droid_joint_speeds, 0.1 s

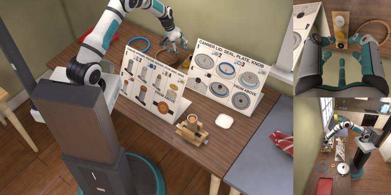R joints 20 57 82 -23 37 -13, 644 -272 168, 2 -26 -96, 98 19 -3, 66, tips 0 -41 147, 39 -12 147, 24 33 147, -24 33 146, -39 -13 147. Torso joints 861. Base. Camera -732 -573 1483, 58 23 -78, 26 -96 -9

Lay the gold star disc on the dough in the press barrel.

[0.32, 0.68, -0.86, 0.92, 0.36, -0.84, 0.58, 0.000, 0.000, 0.000, 0.000, 0.000, 0.000, 0.000, 0.000, 0.000, 0.000, 0.000, 0.000, 0.000, 0.000, 0.000, 0.001, 0.000, 0.000, 0.00]
